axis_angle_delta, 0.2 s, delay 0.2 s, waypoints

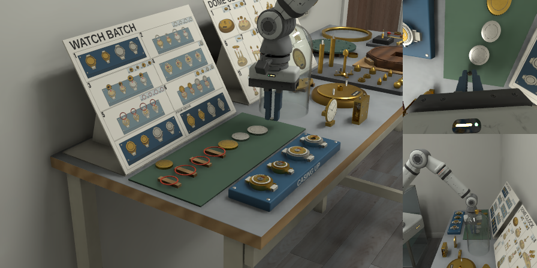R 587 167 37, -1 0 -100, 85 53 -1, 10. Camera -326 1073 565, 73 -55 -41, -61 -80 -1

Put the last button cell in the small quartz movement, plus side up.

position: -3.4 0.5 2.2; gripper: 0.6
